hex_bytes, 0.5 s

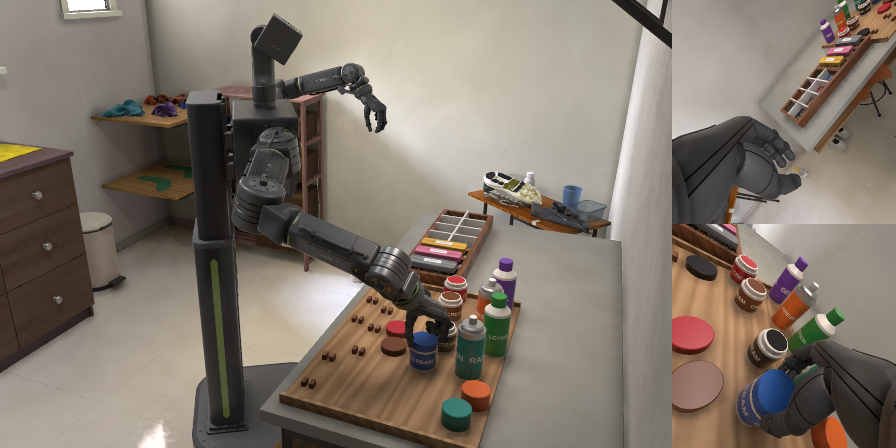R 176 660 1032, -1 100 0, 91 1 40, 49, tips 12 8 104, 20 69 105, 5 69 105, -8 33 53, -17 33 48. L 129 461 2015, 0 100 0, -81 0 58, 15, tips 13 -25 105, 20 -53 105, 5 -54 105, -9 -34 55, -18 -33 50. Base. Camera 734, 0 37 93, 100 0 0

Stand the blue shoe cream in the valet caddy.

9719053CC80080080096280982C7F38017E57F68017F17F48027FF7D17F77FA7DD8067FF7FD800800800CF0800800800800800800800800800800800800800800800800800800
